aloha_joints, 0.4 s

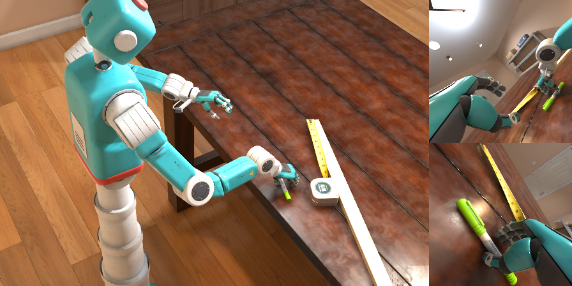R joints 23 22 -10 74 15 -51 16, 424 -234 11, 9 0 -100, 98 -17 9, 26, tips 10 13 82, 14 48 83, 3 49 83, -8 49 81, -18 51 72. L joints 33 39 -59 110 22 -9 34, 345 -27 145, 35 -65 -67, -51 47 -72, 34, tips 10 -9 82, 15 -53 83, 4 -53 83, -6 -26 44, -14 -26 39. Torso joints 496. Camera -323 -1016 1199, 39 60 -70, 85 -53 2
[0.578, 0.674, -1.031, 1.919, 0.377, -0.159, 0.595, 0.54, 0.010, -0.009, 0.082, 0.015, -0.053, 0.083, 0.004, -0.053, 0.083, -0.006, -0.026, 0.044, -0.014, -0.026, 0.039, 0.409, 0.386, -0.169, 1.287, 0.254, -0.897, 0.274, 0.41, 0.010, 0.013, 0.082, 0.014, 0.048, 0.083, 0.003, 0.049, 0.083, -0.008, 0.049, 0.081, -0.018, 0.051, 0.072, 0.496]

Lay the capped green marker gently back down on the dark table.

[0.583, 0.667, -1.035, 1.909, 0.378, -0.157, 0.594, 0.54, 0.010, -0.009, 0.082, 0.016, -0.054, 0.083, 0.004, -0.052, 0.083, -0.006, -0.026, 0.044, -0.014, -0.026, 0.039, 0.411, 0.388, -0.169, 1.283, 0.258, -0.895, 0.270, 0.41, 0.010, 0.012, 0.081, 0.014, 0.048, 0.083, 0.003, 0.049, 0.083, -0.008, 0.050, 0.081, -0.018, 0.051, 0.072, 0.496]
